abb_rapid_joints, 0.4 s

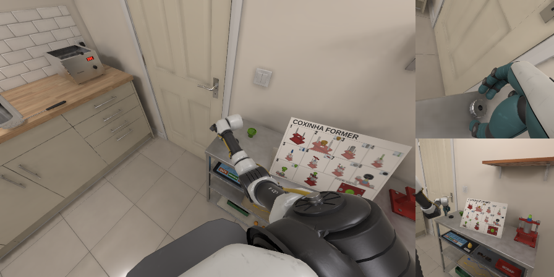R joints 28 18 65 13 -57 4, 583 -397 24, 0 0 -100, 98 -19 0, 41, tips 15 19 124, 23 75 125, 6 74 125, -10 41 66, -22 39 60. Torso joints 447. Base. Head -27 48. Camera 63 -40 698, 59 -30 -75, -45 -89 0
MoveAbsJ [27.8,17.6,65.5,12.9,-57.3,4.1], vmax, fine, tool0;
g_MoveTo 41.1;
Set_thumb [14.8,18.6,124.1];
Set_index [23.4,75.2,124.9];
Set_middle [6.1,74.1,125.1];
Set_ring [-9.8,40.6,66.5];
Set_little [-21.5,38.8,59.7];
Set_torso [447.1];
Set_base [0.0,0.0,0.0];
Set_head [-27.0,48.0];

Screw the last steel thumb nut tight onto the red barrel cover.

MoveAbsJ [27.9,17.4,64.0,12.8,-55.8,3.8], vmax, fine, tool0;
g_MoveTo 28.8;
Set_thumb [14.9,24.2,124.1];
Set_index [23.4,69.0,124.9];
Set_middle [6.1,65.7,125.1];
Set_ring [-9.9,40.6,66.5];
Set_little [-21.3,38.8,59.7];
Set_base [0.1,0.1,0.0];
